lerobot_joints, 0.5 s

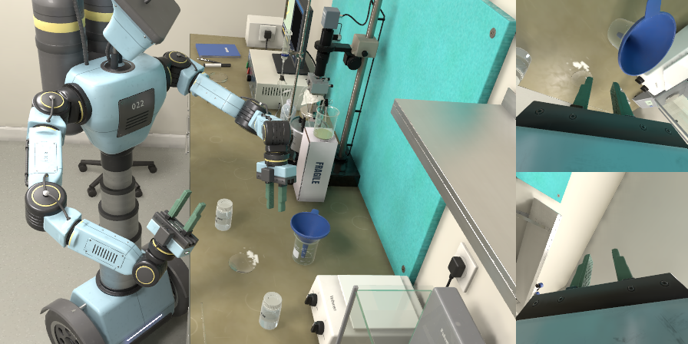R joints 71 41 -85 64 -118 -82 -111, 588 -249 340, 21 43 88, -97 0 23, 36. L joints 74 14 -52 70 58 -91 -54, 613 69 169, 33 -23 -92, 93 -9 36, 34. Torso joints 318. Camera 1249 -970 1118, -47 68 -57, 77 63 12
{"right_j1.pos": 70.7, "right_j2.pos": 40.7, "right_j3.pos": -85.2, "right_j4.pos": 63.7, "right_j5.pos": -118.2, "right_j6.pos": -81.6, "right_j7.pos": -111.1, "right_grip.pos": 33, "left_j1.pos": 74.3, "left_j2.pos": 13.9, "left_j3.pos": -52.2, "left_j4.pos": 70.4, "left_j5.pos": 57.9, "left_j6.pos": -91.4, "left_j7.pos": -53.5, "left_grip.pos": 31, "t1.pos": 318.0}

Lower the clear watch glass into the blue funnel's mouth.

{"right_j1.pos": 70.7, "right_j2.pos": 40.7, "right_j3.pos": -85.2, "right_j4.pos": 63.7, "right_j5.pos": -118.2, "right_j6.pos": -81.6, "right_j7.pos": -111.1, "right_grip.pos": 33, "left_j1.pos": 70.9, "left_j2.pos": 4.3, "left_j3.pos": -49.1, "left_j4.pos": 61.5, "left_j5.pos": 58.4, "left_j6.pos": -88.3, "left_j7.pos": -37.8, "left_grip.pos": 90, "t1.pos": 318.0}
